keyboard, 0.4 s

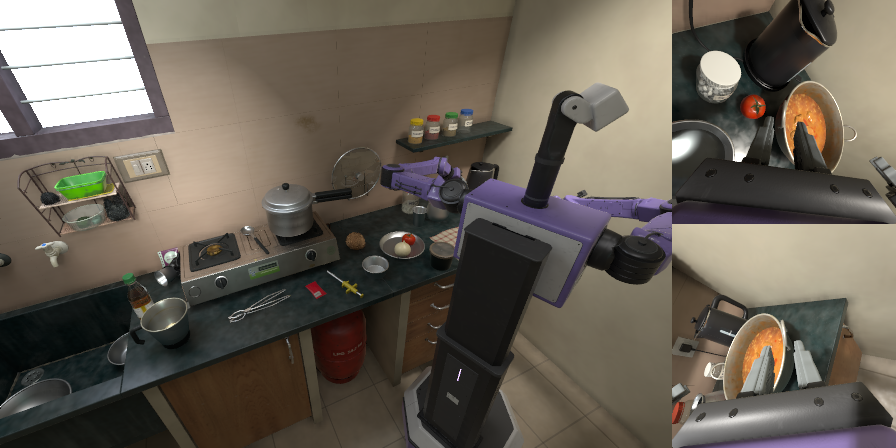R 922 784 1249, 18 53 83, 70 52 -49, 30. L 603 773 1489, 69 66 30, 71 -51 -49, 30. Base. Camera 974, -3 55 83, 100 5 0

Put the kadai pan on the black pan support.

R> d6 f10 w18 L> d14 f14 w5
